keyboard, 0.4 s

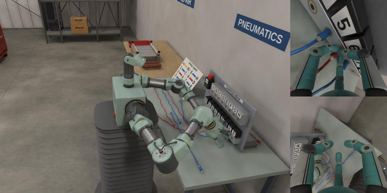R 431 785 860, 60 79 13, -77 61 -16, 32, tips 0 -24 147, 21 12 146, -21 12 147. L 607 1019 1251, 78 59 21, 57 -81 14, 4, tips 0 5 138, 13 0 143, -12 -2 142. Base. Camera 1112, 2 52 85, 100 -4 0

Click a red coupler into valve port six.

R> x1 L> a2 x4
